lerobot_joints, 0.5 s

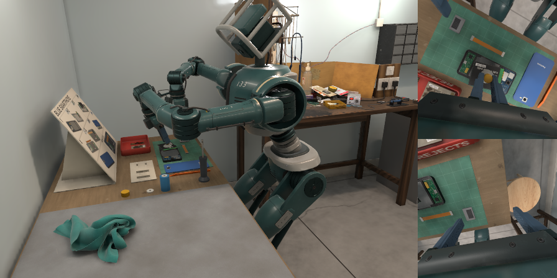R joints 116 67 -109 135 -79 87 -115, 317 -242 67, -1 0 -100, 2 -100 0, 110. L joints 85 6 -78 79 -77 101 -89, 400 -52 64, -33 -8 -94, -25 97 0, 17. Torso joints 260. Base. Camera 499 1144 480, -21 -92 -33, -97 24 -4
{"right_j1.pos": 115.9, "right_j2.pos": 67.0, "right_j3.pos": -108.7, "right_j4.pos": 134.6, "right_j5.pos": -78.9, "right_j6.pos": 87.1, "right_j7.pos": -115.4, "right_grip.pos": 100, "left_j1.pos": 84.7, "left_j2.pos": 5.7, "left_j3.pos": -77.8, "left_j4.pos": 79.2, "left_j5.pos": -77.4, "left_j6.pos": 101.0, "left_j7.pos": -89.4, "left_grip.pos": 15, "t1.pos": 259.8, "forward.pos": 0.0, "left.pos": 0.0, "turn_left.pos": 0.0}

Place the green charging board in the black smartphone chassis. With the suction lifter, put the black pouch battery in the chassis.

{"right_j1.pos": 115.9, "right_j2.pos": 67.0, "right_j3.pos": -108.7, "right_j4.pos": 134.7, "right_j5.pos": -78.9, "right_j6.pos": 87.1, "right_j7.pos": -115.4, "right_grip.pos": 100, "left_j1.pos": 84.2, "left_j2.pos": 3.3, "left_j3.pos": -79.2, "left_j4.pos": 78.2, "left_j5.pos": -79.0, "left_j6.pos": 102.3, "left_j7.pos": -99.5, "left_grip.pos": 0, "t1.pos": 259.9, "forward.pos": 0.0, "left.pos": 0.1, "turn_left.pos": 0.0}
